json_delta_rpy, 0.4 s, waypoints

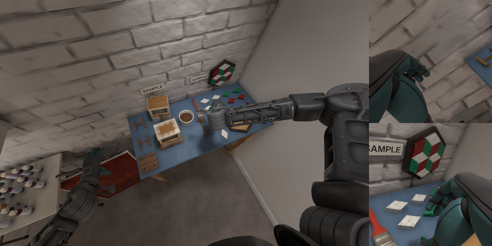R 538 -318 152, 35 -1 -94, 53 -82 20, 51, tips 15 14 124, 24 79 125, 6 79 125, -10 40 66. L 477 282 132, 39 1 -92, -92 1 -39, 96, tips 15 12 123, 21 -106 124, 4 -106 125, -12 -107 122. Camera 220 -24 738, 44 -18 -88, -38 -93 0

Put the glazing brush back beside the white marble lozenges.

{"done": true}
